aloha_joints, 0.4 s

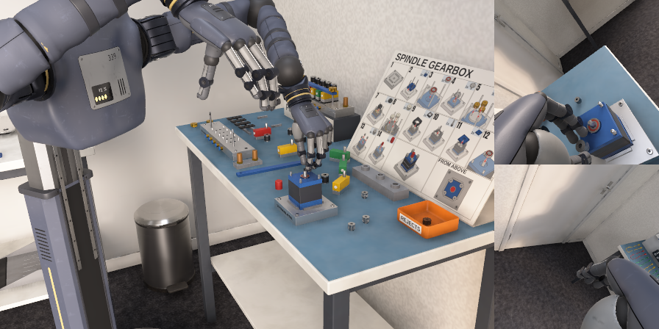R joints 100 43 -68 103 -108 97 -126, 559 -183 384, 0 0 -100, 100 0 0, 96, tips 15 -12 123, 21 106 124, 4 106 125, -13 107 122, -28 104 102. L joints 106 64 -125 119 67 -36 32, 493 226 112, -1 0 -100, -83 55 1, 17, tips 15 -31 124, 24 -63 126, 7 -62 125, -10 -40 66, -21 -39 59. Torso joints 745. Base. Camera 939 -806 575, -47 80 -38, 87 49 -5
[1.859, 1.121, -2.178, 2.071, 1.176, -0.624, 0.555, 0.17, 0.015, -0.031, 0.124, 0.024, -0.063, 0.126, 0.007, -0.062, 0.125, -0.010, -0.040, 0.066, -0.021, -0.039, 0.059, 1.743, 0.755, -1.180, 1.791, -1.891, 1.693, -2.193, 1.00, 0.015, -0.012, 0.123, 0.021, 0.106, 0.124, 0.004, 0.106, 0.125, -0.013, 0.107, 0.122, -0.028, 0.104, 0.102, 0.745, 0.000, 0.000, 0.000]

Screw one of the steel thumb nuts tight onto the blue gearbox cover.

[1.594, 1.035, -1.870, 2.190, 0.757, -1.213, 1.478, 0.17, 0.015, -0.031, 0.124, 0.024, -0.062, 0.126, 0.007, -0.062, 0.125, -0.010, -0.040, 0.066, -0.021, -0.039, 0.059, 1.743, 0.755, -1.179, 1.788, -1.890, 1.692, -2.195, 1.00, 0.015, -0.012, 0.123, 0.021, 0.106, 0.124, 0.004, 0.106, 0.125, -0.013, 0.107, 0.122, -0.028, 0.104, 0.102, 0.744, 0.000, 0.000, 0.000]
